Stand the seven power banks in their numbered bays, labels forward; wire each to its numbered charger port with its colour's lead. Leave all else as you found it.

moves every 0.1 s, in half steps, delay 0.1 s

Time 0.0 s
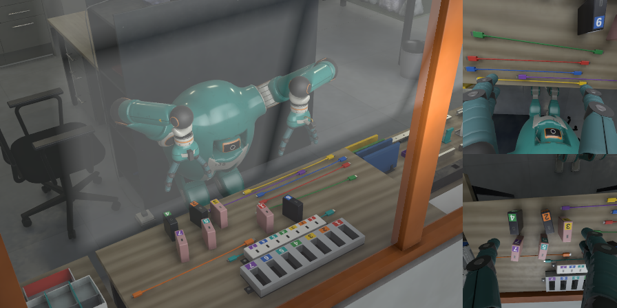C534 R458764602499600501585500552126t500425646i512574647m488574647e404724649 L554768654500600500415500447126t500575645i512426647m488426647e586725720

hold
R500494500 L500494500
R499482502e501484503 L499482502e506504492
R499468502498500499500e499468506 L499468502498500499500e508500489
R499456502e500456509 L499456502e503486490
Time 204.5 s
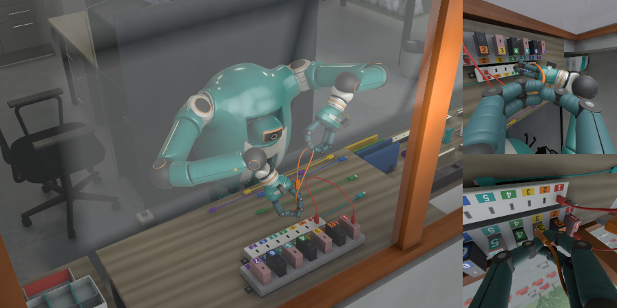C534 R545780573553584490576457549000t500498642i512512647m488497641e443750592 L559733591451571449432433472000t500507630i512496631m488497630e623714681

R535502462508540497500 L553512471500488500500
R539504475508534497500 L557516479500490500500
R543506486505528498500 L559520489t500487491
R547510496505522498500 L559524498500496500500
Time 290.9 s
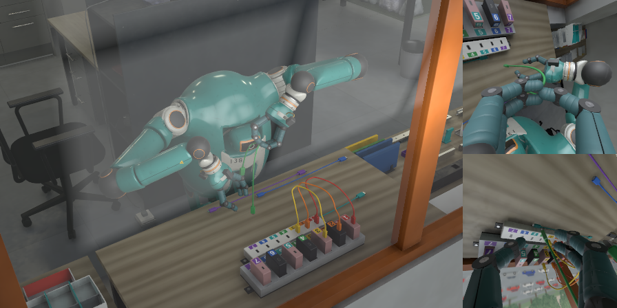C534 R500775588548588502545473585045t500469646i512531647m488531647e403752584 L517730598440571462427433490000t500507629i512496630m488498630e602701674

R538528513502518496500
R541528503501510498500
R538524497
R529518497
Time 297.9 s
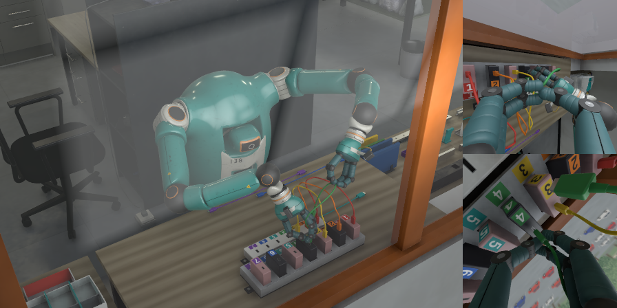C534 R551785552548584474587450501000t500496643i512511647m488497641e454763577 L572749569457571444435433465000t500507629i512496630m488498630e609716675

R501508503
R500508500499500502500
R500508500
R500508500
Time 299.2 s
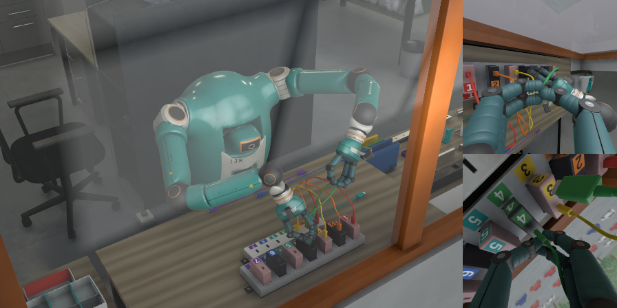C534 R551785552546585474588452501000t500497642i512511647m488497641e455762577 L572749569457571444435433465000t500507629i512496630m488498630e609716675

hold
hold
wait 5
R500502500
R499504502501500498500
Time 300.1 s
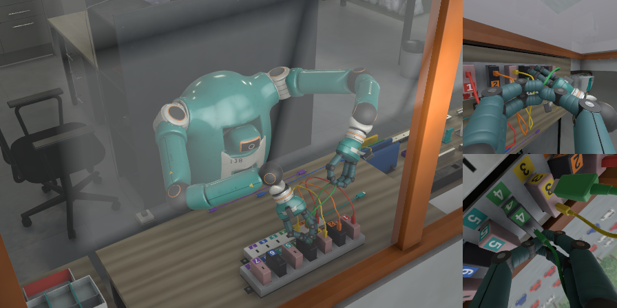C534 R551785552547585474588452501000t500497642i512511647m488497641e455762577 L572749569457571444435433465000t500507629i512496630m488498630e609716675

R499506502
R498508499
R500508500
R500510500
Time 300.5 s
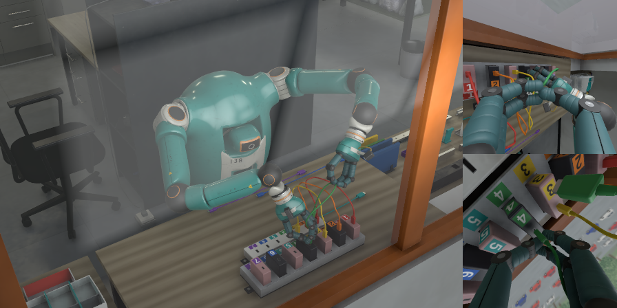C534 R551786552547584474587451501000t500497642i512511647m488497641e454763577 L572749569457571444435433465000t500507629i512496630m488498630e609716675

R500510500
hold
hold
hold
R500512500500498500500
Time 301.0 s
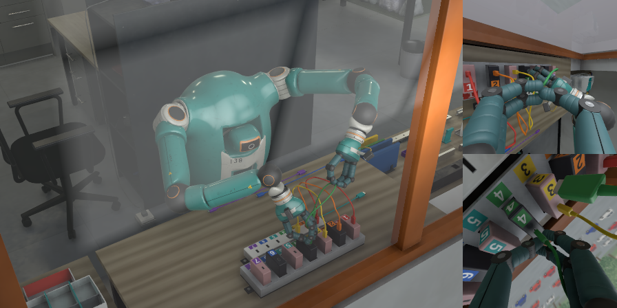C534 R551786552548584474587451501000t500497642i512512647m488497641e454763577 L572749569457571444435433465000t500507629i512496630m488498630e609716675

R501518498501498498500
R499524497504500497500
R499528497504500497500t500529477
R501526498504500497500
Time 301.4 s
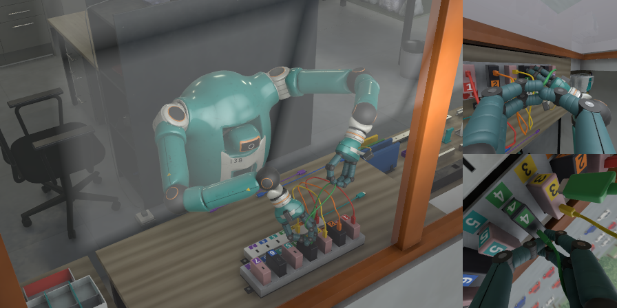C534 R551788552550583475586449501000t500500640i512514648m488495640e453765578 L572749569457571444435433465000t500507629i512496630m488498630e609716675

R501528498
R501528498t500526480i500462478m500484490
hold
hold
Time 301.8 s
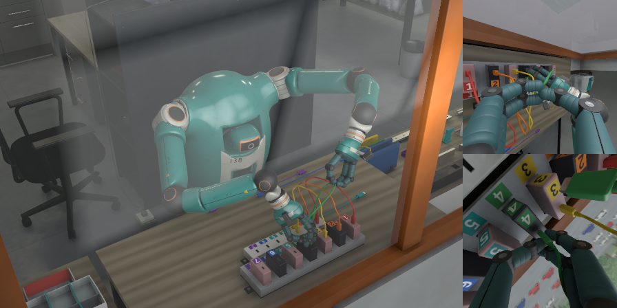C534 R551788552552582476585447501000t500501639i512515648m488495640e452766578 L572749569457571444435433465000t500507629i512496630m488498630e609716675

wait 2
R503526499
R503528499
R503532499
R503534499
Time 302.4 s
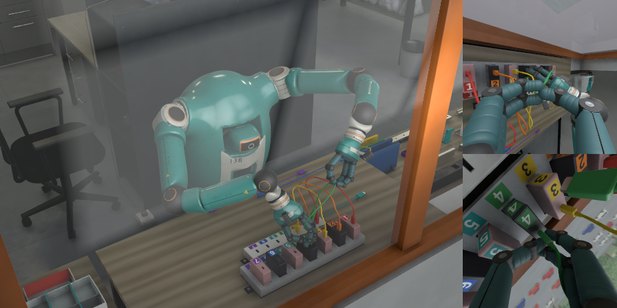C534 R551789552552582476585447501000t500502639i512515648m488495640e452766578 L572749569457571444435433465000t500507629i512496630m488498630e609716675

hold
hold
hold
hold
R503526499500502504500
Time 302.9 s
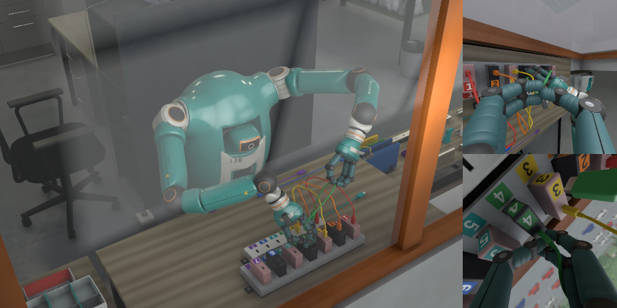C534 R551790552552582476585447501000t500502639i512516648m488494640e452767578 L572749569457571444435433465000t500507629i512496630m488498630e609716675

R504526502498502508500
R504524502497500510500
R504520502497500510500
R504514502495500509500
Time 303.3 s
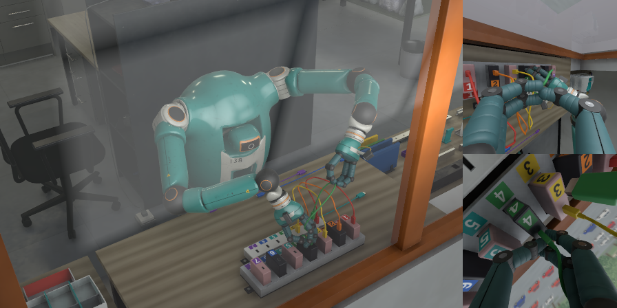C534 R551789552549583473586450502000t500502639i512515648m488494640e453766578 L572749569457571444435433465000t500507629i512496630m488498630e609716675

R504510502496500507500
R504506502497500505500t500524482i500463479m500486491
R504502502t500515490i500471485m500495497
R504500502t500493501i500491494m500513504
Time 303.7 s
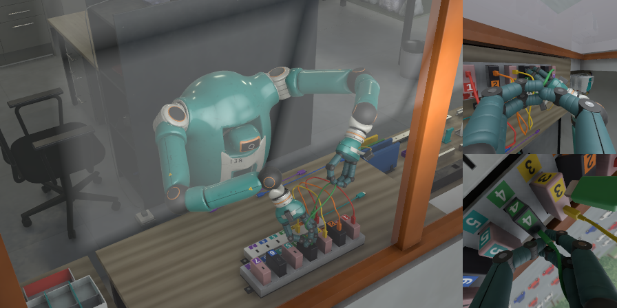C534 R551789552546584472588452503000t500501640i512515648m488494640e454765578 L572749569457571444435433465000t500507629i512496630m488498630e609716675

R502500501t500478506i500505498m500526507
R502500501t500475505i500508498m500528506
R499496502t500478506i500509499m500526507
R498496504t500486503i500505500m500513503
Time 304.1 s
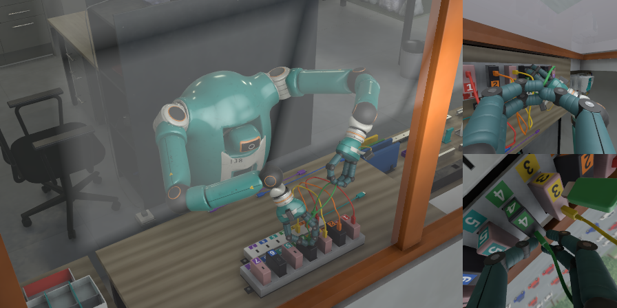C534 R552787552546584471588452503019t500483643i512521646m488518646e455764578 L572749569457571444434433465000t500507629i512496630m488498630e609716675

R498494504t500490503
R496488507t500491502
R492476516t500498501 L496502500504496504500
R486472527t500498500i500503501m500504500 L491500500508490511500
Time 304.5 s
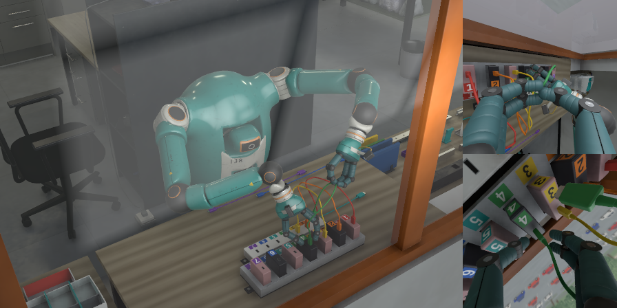C534 R551784554546584471588453503032t500474646i512523646m488522647e454762577 L572749569457571444436433463000t500507629i512496630m488498630e609716675

R482470531499494502500 L486502502514484516500
R476470530498488504500t500498499i500504500m500505499 L483502503520478523500
R470474528498484504500t500495500i500506500m500507500 L477502502526472529500
R468478524496478504500t500495500 L471502503530468533500
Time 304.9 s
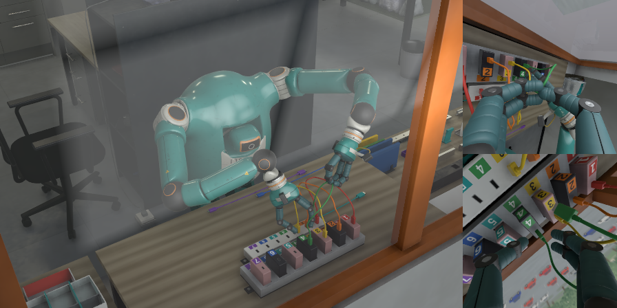C534 R545777561547584474588454510038t500472646i512527647m488527646e451760576 L568749570454571447455430444000t500507629i512496630m488498630e607715673

R464480513495472506500i500504500m500504500 L467502503532464539500
R462482503495468506500 L467502503534462539500
R462484499495464506500 L467502503536462540500
R462484496494464508500 L467500503536462540500
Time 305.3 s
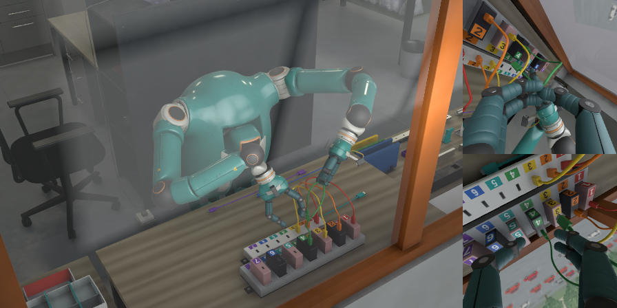C534 R537773563549585481585459533046t500468646i512531647m488531647e442757575 L560749571447569451495440420000t500507629i512496630m488498630e606713672

R462484496492464507500 L467502503536462540500e495488502
R463484497492464507500 L466502505534462539500
R463484497494462508500 L466502505536462540500
R462484494494464508500 L469502504536462540500
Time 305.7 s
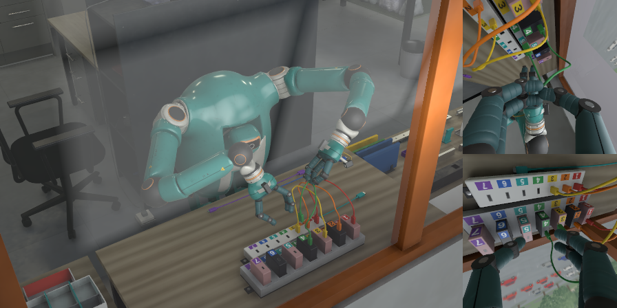C534 R530770563548587488576465555046t500468646i512531647m488531647e437754574 L553749572441565452530463412000t500507629i512496630m488498630e605711672

R462484494492464507500 L467500503535460542500
R463484497492464507500 L469500504534460539500
R465484498492466507500 L470502505533464537500
R470484498495468506500 L472502506529468535500
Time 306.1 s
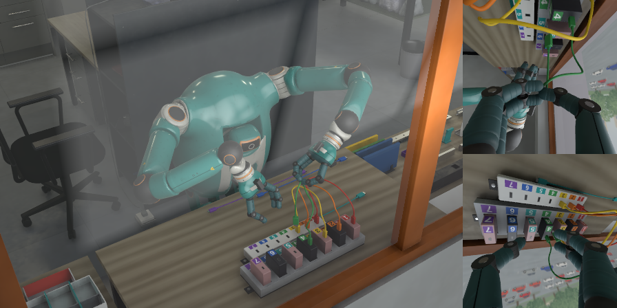C534 R522766562546589496559473576046t500468646i512531647m488531647e431751574 L546749572437559451561499421000t500507629i512496630m488498630e605710672

R475488496495474506500 L476500503524474528500
R481492497496480504500 L483500503519480521500
R487494500496488503500 L488502501512486515500
R492496498499494502500 L493502501506492510500
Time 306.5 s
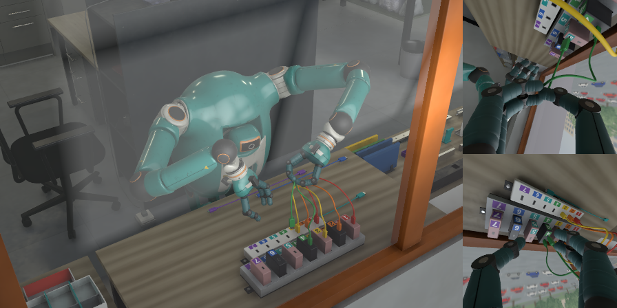C534 R516763562543591501545478587046t500468646i512531647m488531647e428748575 L541749573435555448573527437000t500507629i512496630m488498630e605708673

hold
L500500500502500501500
hold
hold
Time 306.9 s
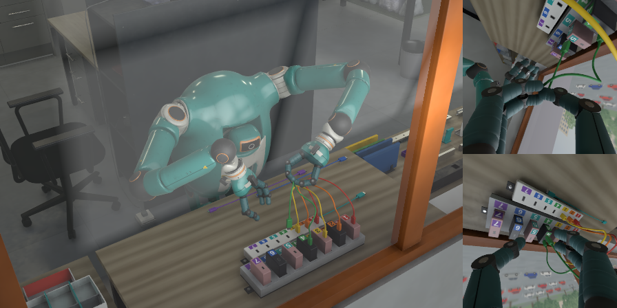C534 R516763561542591502544478587046t500468646i512531647m488531647e428748574 L541749573434554448573529438000t500507629i512496630m488498630e605708673

hold
hold
hold
hold
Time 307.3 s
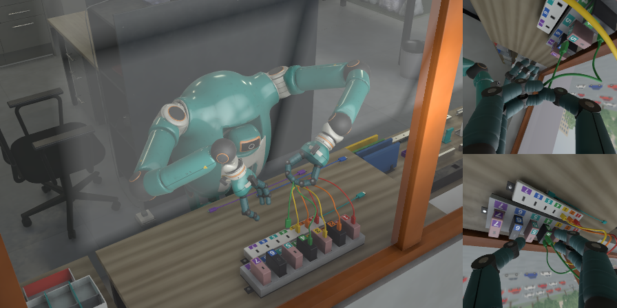C534 R516763561542591502544478587046t500468646i512531647m488531647e428748574 L541749573434554448573529438000t500507629i512496630m488498630e605708673

hold
R500502500500498500500
R504504500498496499500
R510508498498492499500
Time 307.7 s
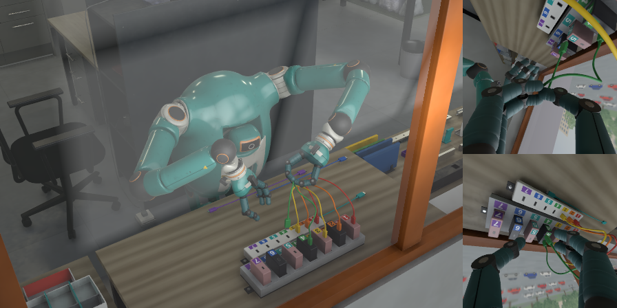C534 R516763561542591502543478588046t500468646i512531647m488531647e428748574 L541749573434554448573529438000t500507629i512496630m488498630e605708673

R520514496496484498500
R530518493495476497500
R539522493496472496500
R545528496496470496500
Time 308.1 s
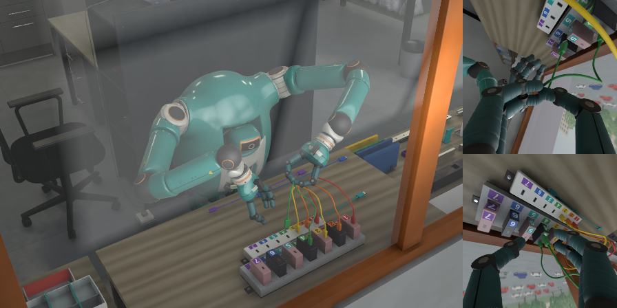C534 R522767560543590507527480594046t500468646i512531647m488531647e434750574 L541749573434554448573529438000t500507629i512496630m488498630e605708673

R546530498495476497500
R547530504495484497500
R543526508
R536524509500498500500
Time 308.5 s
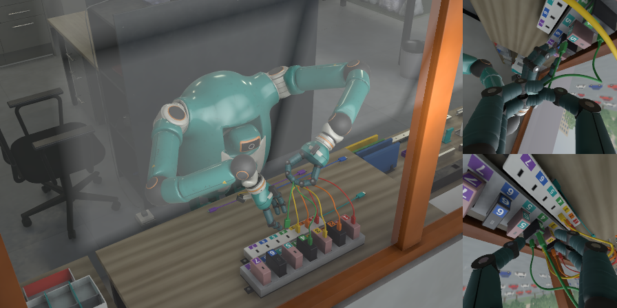C534 R531773561544589510514482597046t500468646i512531647m488531647e440753574 L541749573434554448573529438000t500507629i512496630m488498630e605708673

R526516506
R516510504
R508504502
R502502501
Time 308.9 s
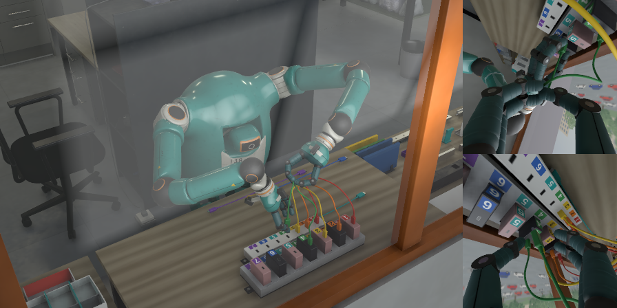C534 R536776562544589510513482598046t500468646i512531647m488531647e445755574 L541749573434554448573529438000t500507629i512496630m488498630e605708673

hold
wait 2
R498500499500502500500t500509500i500491500m500492500
R498498499500506500500t500512500i500487500m500488500
R497498496498506499500t500511500m500488500
